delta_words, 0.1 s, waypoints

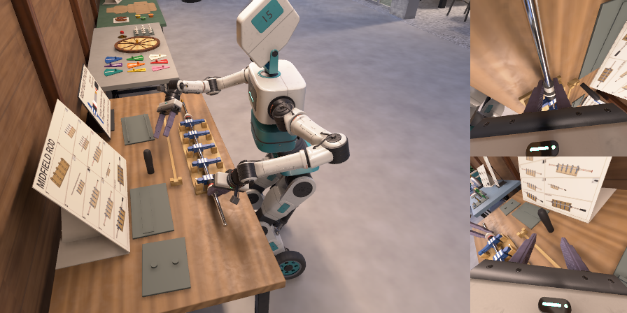R -353 877 1391, -22 56 -80, -73 44 52, 64. L -99 946 1066, -49 74 45, -87 -43 -24, 25. Base. Camera 994, -1 59 81, 100 2 0

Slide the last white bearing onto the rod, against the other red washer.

R up 1 away 1 tipaway 0 L left 3 away 12 cw 1 close 25 B500500500
